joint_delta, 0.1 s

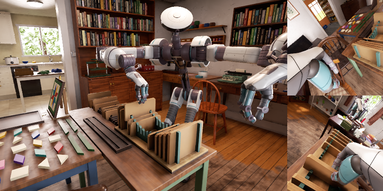R joints 118 37 -95 108 89 -50 -3, 666 44 201, 1 -3 -100, 28 96 -2, 8, tips 20 45 154, 30 74 155, 6 73 155. L joints 109 66 -71 63 108 -72 -47, 805 616 280, 0 0 -100, -76 65 0, 17, tips 19 -40 153, 30 -78 155, 6 -78 155. Torso joints 426. Base. Camera 1430 637 487, -77 -58 -26, -59 80 -1

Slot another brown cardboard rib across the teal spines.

R480497485494483520491492t502516495i500491497m500492497 L498500499500501501499499t500500500i500500500m500500500 T501 B500500500
